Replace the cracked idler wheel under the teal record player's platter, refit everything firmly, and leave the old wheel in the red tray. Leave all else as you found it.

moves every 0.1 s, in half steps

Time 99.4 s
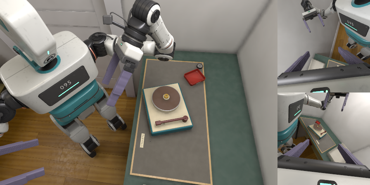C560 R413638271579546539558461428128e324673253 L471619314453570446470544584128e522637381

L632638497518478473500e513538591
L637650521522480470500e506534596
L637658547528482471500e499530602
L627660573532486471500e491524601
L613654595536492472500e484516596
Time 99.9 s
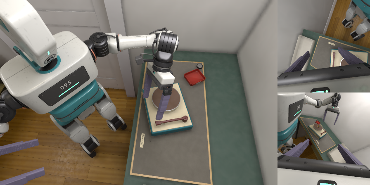C560 R413638271579546539558461428128e324673253 L508661323483590460465533588128e523646409

L595642611538496477500e480506587
L577624619538500482500e477502577
L558602617535502485500e476494570
L543580606531502489500
L528556586525502493500
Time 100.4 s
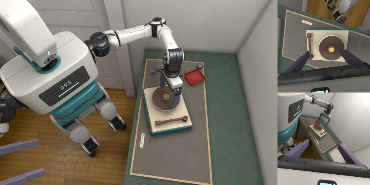C560 R413638271579546539558461428128e324673253 L528693354498600492469508595128e516647430

L516538559517502496500
L508518532510502498500
L502506510
hold
L500500500
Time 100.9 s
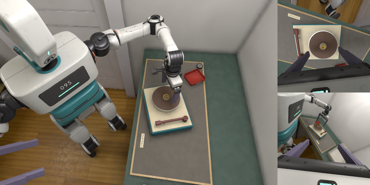C560 R413638271579546539558461428128e324673253 L530698362500600500470500595128e515646434

hold
L500500500500504500460
L498504499500518500460
L496510498500536500460
L496516498500560500500
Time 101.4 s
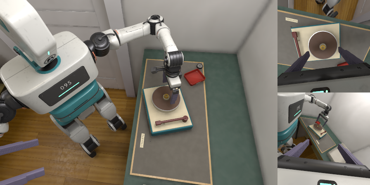C560 R413638271579546539558461428128e324673253 L530699362500600500484500599128e514646434

L497520497500578500500
L496520498500584500460
L496520498500584500460
L496522498500584500460
L494522498500586500460
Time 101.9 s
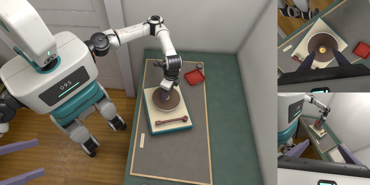C560 R413638271579546539558461428128e324673253 L529705362500600500558500581067e514648435

L495520496500586500475
L496518498500574500500
L498510499500542500500
hold
L500500500500502500500
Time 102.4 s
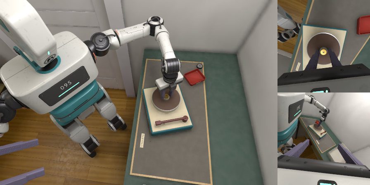C560 R413638271579546539558461428128e324673253 L528709361500600500591500541042e514648435

hold
hold
L500500500500498500460
L500500500500500500460
L500500500500500500460
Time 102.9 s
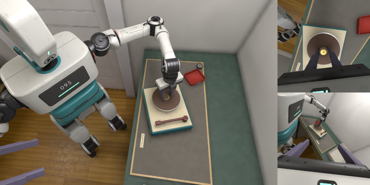C560 R413638271579546539558461428128e324673253 L528709361500600500591500541042e514648435

hold
L500500500500500500460
hold
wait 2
L502500501500494500500
L502500501500478500500
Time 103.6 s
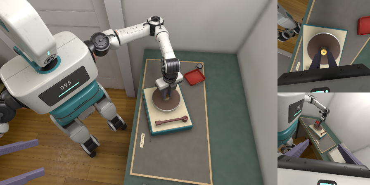C560 R413638271579546539558461428128e324673253 L528709361500600500589500545024e514648435

L502500501500454500500
L502500501500426500500
L502500501500404500500e500494500
L502500501500396500500
L502500501500394500500
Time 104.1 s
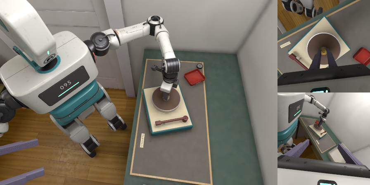C560 R413638271579546539558461428128e324673253 L528709361500600500531500595024e514648435

L502500501500394500500
L502500501500394500500
L502500501500394500500
L502500501500394500500
L502500501500394500500
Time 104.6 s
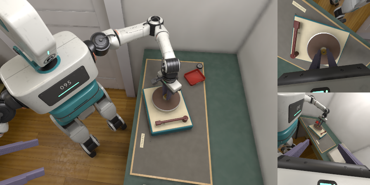C560 R413638271579546539558461428128e324673253 L528709361500600500437500577024e514648435

L502500501500394500500
L502500501500394500500
L502500501502394501500
L502500501502394501500e502494501
L502500501500394500500
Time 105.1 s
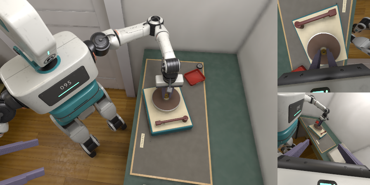C560 R413638271579546539558461428128e324673253 L528708361500600500401500488024e514648435

L502500501500394500500
L502500501500394500500
L502500501500396500500
L502500501500396500500
L502500501500396500500
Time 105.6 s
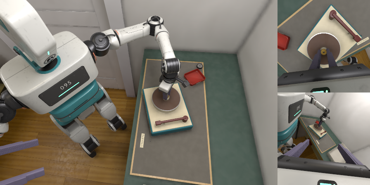C560 R413638271579546539558461428128e324673253 L528708361500600500456500410024e514648435

L502500501500396500500
L500500500500396500500
L500500500500394500500
L500500500500394500500
L500500500500396500500
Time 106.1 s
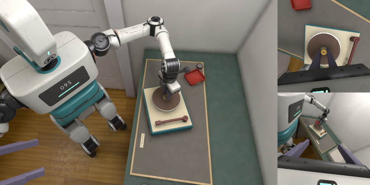C560 R413638271579546539558461428128e324673253 L528708361500600500552500415024e514649435

L501500498500396500500
L501500498500396500500
L501500498500396500500
L503500499500408500500e501496498
L503500499500448500500
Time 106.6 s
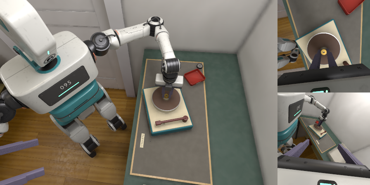C560 R413638271579546539558461428128e324673253 L528708361500600500599500488024e514649434

hold
hold
L501500498500500500512
hold
hold
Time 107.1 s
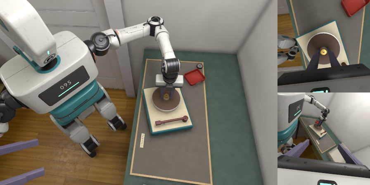C560 R413638271579546539558461428128e324673253 L528708361500600500600500491036e514649434

hold
L500500500500502500500
L500500500500512500500
L500500500500524500500
L500500500500552500500
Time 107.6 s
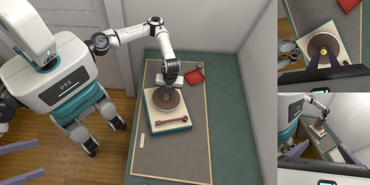C560 R413638271579546539558461428128e324673253 L528708361500600500597500477036e514649434

L500500500500586500500
L500500500500602500500
L500500500500606500500
L500500500500608500500
L500500500500608500500
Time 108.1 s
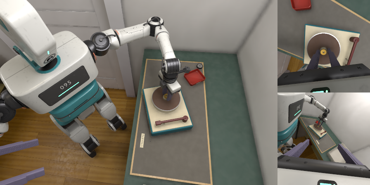C560 R413638271579546539558461428128e324673253 L528708361500600500535500406036e514649434

L500500500500608500500
L500500500500608500500
L500500500500606500500
L500500500500606500500
L500500500500608500500e500494500
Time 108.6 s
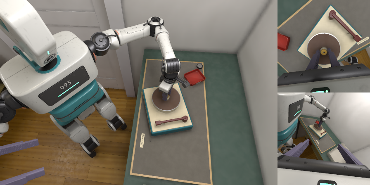C560 R413638271579546539558461428128e324673253 L528708361500600500438500422036e514649434

L500500500500608500500
L500500500500606500500
L500502500500606500500
L500500500500608500500
L500500500500608500500
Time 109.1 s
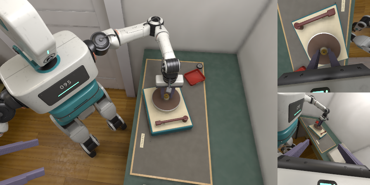C560 R413638271579546539558461428128e324673253 L528708361500600500401500512036e514648434

L500500500500606500500
L500500500500606500500
L500500500500608500500
L500500500500608500500
L502500501502608501500
